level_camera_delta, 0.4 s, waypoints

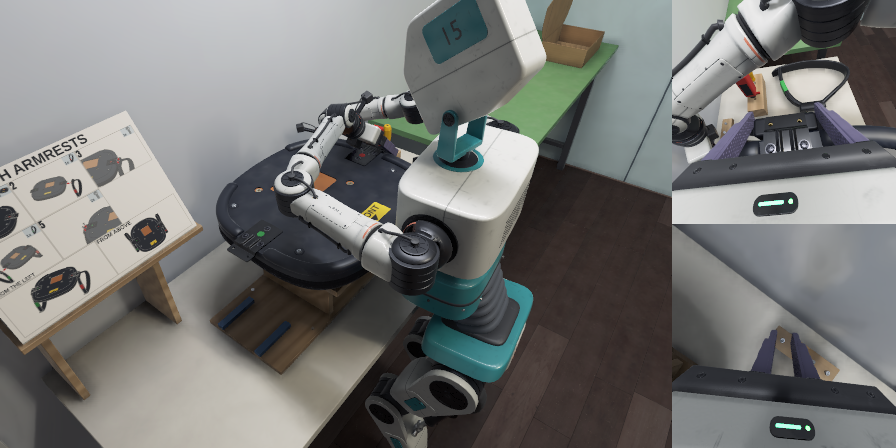R -126 991 1389, -32 95 6, 17 -1 99, 26. L 105 767 1231, 43 71 56, 80 0 -61, 111. Base. Camera 1057, -2 66 75, 100 3 0

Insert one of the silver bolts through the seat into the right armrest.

R499524500500500500500 L500499500500500500487 B500500500
